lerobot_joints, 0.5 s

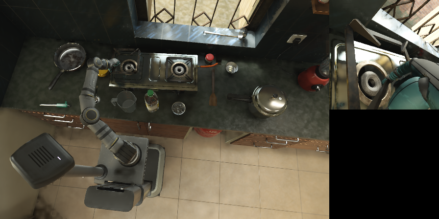R joints -60 66 -73 62 32 62 52, 607 174 183, 0 0 -100, 74 -67 0, 43, tips 13 -1 105, 13 72 106, 5 37 52. Torso joints 549. Base. Camera -32 -218 1402, 30 3 -95, 11 -99 1
{"j1.pos": -59.9, "j2.pos": 65.7, "j3.pos": -72.7, "j4.pos": 62.1, "j5.pos": 32.3, "j6.pos": 61.9, "j7.pos": 52.0, "grip.pos": 54, "thumb_x.pos": 12.7, "thumb_y.pos": -1.4, "thumb_z.pos": 104.9, "index_x.pos": 13.1, "index_y.pos": 71.9, "index_z.pos": 105.8, "middle_x.pos": 5.1, "middle_y.pos": 37.5, "middle_z.pos": 52.4, "t1.pos": 549.3, "forward.pos": 0.0, "left.pos": 0.0, "turn_left.pos": 0.0}

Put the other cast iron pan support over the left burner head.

{"j1.pos": -60.2, "j2.pos": 66.8, "j3.pos": -70.8, "j4.pos": 66.3, "j5.pos": 33.2, "j6.pos": 57.7, "j7.pos": 51.2, "grip.pos": 36, "thumb_x.pos": 15.6, "thumb_y.pos": 38.6, "thumb_z.pos": 99.9, "index_x.pos": 15.4, "index_y.pos": 40.0, "index_z.pos": 100.2, "middle_x.pos": 5.1, "middle_y.pos": 37.5, "middle_z.pos": 52.3, "t1.pos": 549.4, "forward.pos": 0.0, "left.pos": 0.0, "turn_left.pos": 0.0}
